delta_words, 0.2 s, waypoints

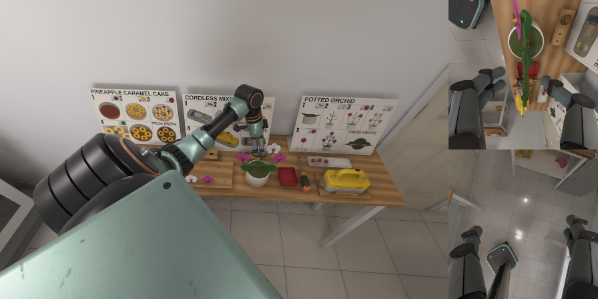R 567 193 -248, 46 89 0, 22 -12 -97, 126, tips 0 -75 146, 12 74 147, -12 74 147. L 145 605 520, 29 95 -6, 15 1 99, 55, tips 0 36 145, 12 -35 146, -12 -36 147. Base. Head 50 50. Camera 833, 0 77 64, 100 0 0

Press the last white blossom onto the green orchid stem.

R left 1 tipaway 0t500500500i500500500m500500500 L left 50 down 15 near 1 tipaway 3 cw 3 tipleft 1 open 1t500500500i500499500m500500500 B500500500 E499500
